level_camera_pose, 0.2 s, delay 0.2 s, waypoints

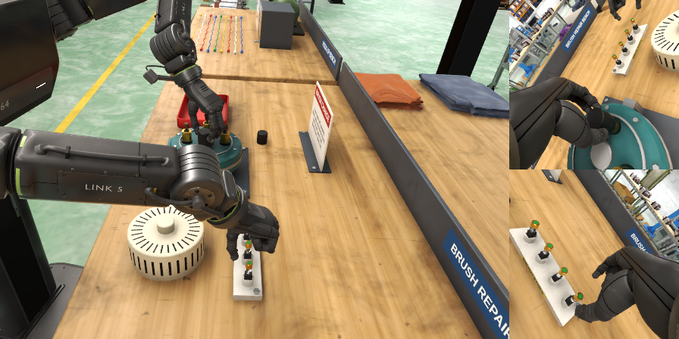R 27 461 442, 0 100 0, 91 0 42, 30, tips 13 10 105, 12 69 105, 5 37 62, -9 33 56, -18 33 50. L -85 420 752, -2 100 1, -87 -2 50, 24, tips 11 -21 104, 20 -58 105, 5 -57 105, -8 -34 48, -18 -34 44. Base. Camera 1435, 4 56 83, 100 -7 0
R507615360500600500591500542030t500500500i500500500m500500500r500500500l500500500 L479605438498600501413498550024t500500500i500500500m500500500r500500500l500500500 B500500500

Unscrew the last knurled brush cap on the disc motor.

R507615360500600500591500541031t499499500i500501500 L479605438499600500414499449008t506473491i499514497m500511496r500501500l500500501
